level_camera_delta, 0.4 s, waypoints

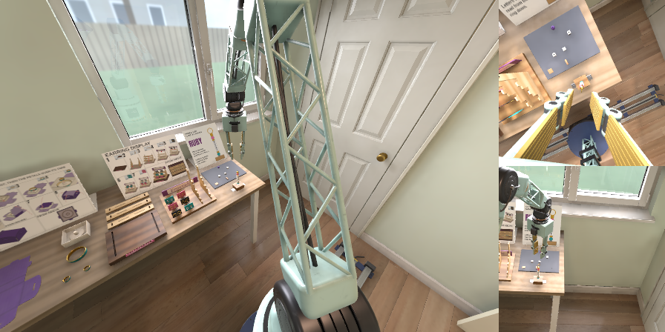R -74 527 808, 0 100 0, 100 0 5, 40. Base. Camera 790, 0 60 80, 100 0 0

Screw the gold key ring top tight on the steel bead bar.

done
